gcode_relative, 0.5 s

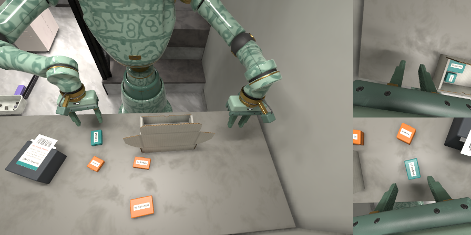R 502 -157 102, 25 4 -97, 15 -99 0, 67. L 572 378 163, 18 -1 -98, -1 -100 1, 30. Base. Camera 825 98 685, -48 11 -87, 9 99 8

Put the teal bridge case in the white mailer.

T1 G91 G1 X20.8 Y1.1 Z-31.2 A0.0 B0.0 C0.0 S64.4
